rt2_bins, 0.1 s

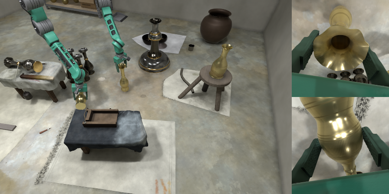R 221 -242 150, 0 -23 -97, -40 -89 21, 82. L 231 173 264, 0 0 -100, 21 -98 0, 81. Base. Camera 1280 -354 1168, -54 40 -74, 61 79 -1

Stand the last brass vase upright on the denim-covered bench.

0 132 134 133 131 119 117 77 128 128 134 128 128 128 80 128 128 128
